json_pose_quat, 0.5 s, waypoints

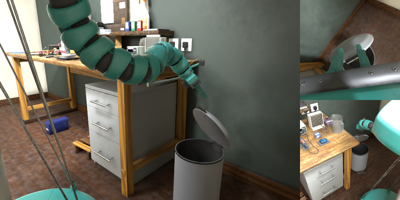R 718 -269 636, 47 -44 -77, -69 -73 0, 32. Camera -166 -738 892, 71 65 -28, 68 -74 0
{"arm": {"position": [0.718, -0.269, 0.636], "rotation": [0.127, 0.873, -0.348, 0.318], "gripper": 0.032}}

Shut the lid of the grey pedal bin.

{"arm": {"position": [0.713, -0.267, 0.646], "rotation": [0.128, 0.871, -0.352, 0.317], "gripper": 0.070}}
